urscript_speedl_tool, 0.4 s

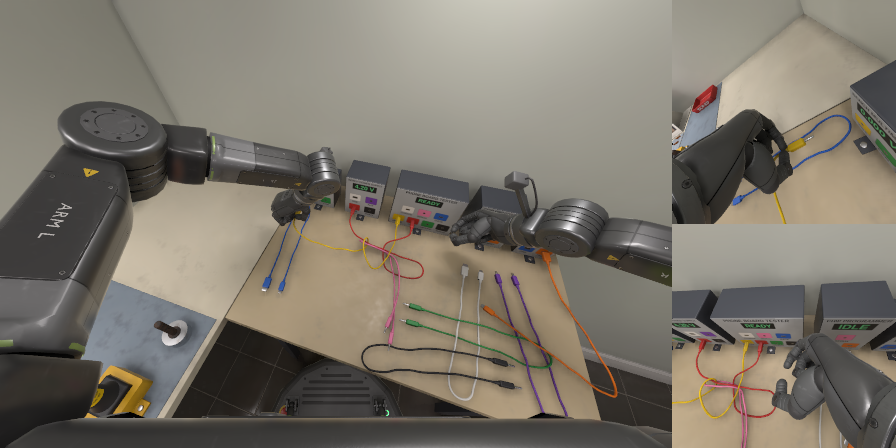R 272 471 330, -67 74 5, 44 34 83, 8, tips 17 30 107, 18 64 108, 6 44 74, -10 40 66, -22 39 59. L -115 522 422, 7 100 4, 97 -6 -22, 0, tips 17 -38 107, 19 -53 108, 7 -45 62, -10 -43 56, -22 -42 51. Base. Head 0 50. Camera 1383, 0 79 61, 100 0 0

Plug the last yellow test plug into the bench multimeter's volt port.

speedl(in_tool([0.000, 0.000, 0.001, 0.00, 0.00, 0.00]), a=5) # right
rq_move(233) # right
set_thumb([0.000, 0.000, 0.000]) # right
set_index([0.000, 0.000, 0.000]) # right
set_middle([0.000, 0.000, 0.000]) # right
set_ring([0.000, 0.000, 0.000]) # right
set_little([0.000, 0.000, 0.000]) # right
speedl(in_tool([0.073, 0.004, 0.060, 0.00, -0.01, 0.08]), a=5) # left
rq_move(255) # left
set_thumb([0.000, 0.000, 0.000]) # left
set_index([0.000, 0.000, 0.000]) # left
set_middle([0.000, 0.000, 0.000]) # left
set_ring([0.000, 0.000, 0.000]) # left
set_little([0.000, 0.000, 0.000]) # left
set_base([0.000, 0.000, 0.000])
set_head([0.00, 0.00])
